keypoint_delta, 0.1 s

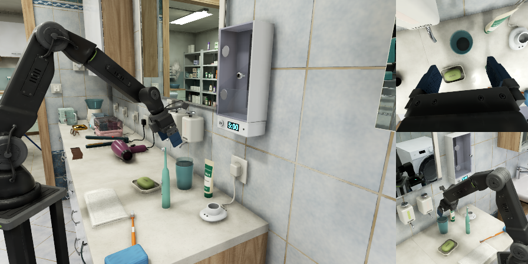R -99 242 900, 36 91 22, 52 0 -85, 94. Camera 453, 0 23 97, 100 -2 0

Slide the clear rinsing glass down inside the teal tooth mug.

done
